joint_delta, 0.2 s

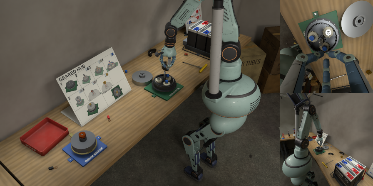R joints -33 7 135 -8 30 80, 266 180 150, 2 2 -100, 76 -65 0, 15, tips 0 -16 146, 13 8 146, -14 8 146. Torso joints 278. Base. Camera -687 1299 1133, 57 -53 -63, -69 -73 -1

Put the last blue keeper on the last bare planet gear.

R518473497520462463513t500495500i506503501m495503501 B500500500
